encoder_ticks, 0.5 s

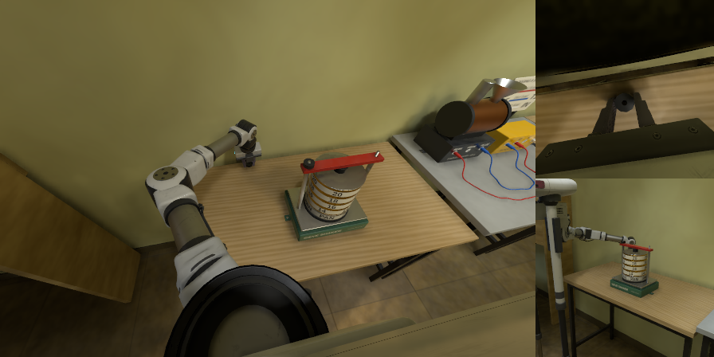R joints -31 81 98 72 104 71 133, 892 -58 20, 19 0 -98, 6 -100 1, 31. Torso joints 688. Base. Camera 246 -16 675, 63 -13 -77, -20 -98 0
1698,2973,3166,2863,3226,2861,3559,31,688,0,0,2048

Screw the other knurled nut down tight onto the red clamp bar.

1716,3015,3121,2958,3241,2993,3143,0,689,0,0,2048
